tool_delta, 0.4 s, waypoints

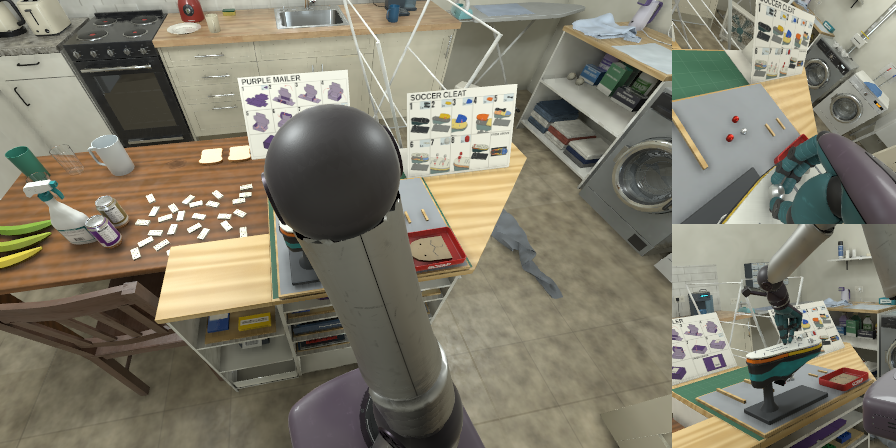R 30 541 543, -1 100 0, 84 1 54, 9, tips 14 34 124, 24 59 125, 6 57 125, -10 43 56, -22 42 51. Base. Camera 770, 0 76 65, 100 0 0

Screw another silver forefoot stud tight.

R502499501499500616491t505515495i498492498m500493497r500500500l501499501 B500500500
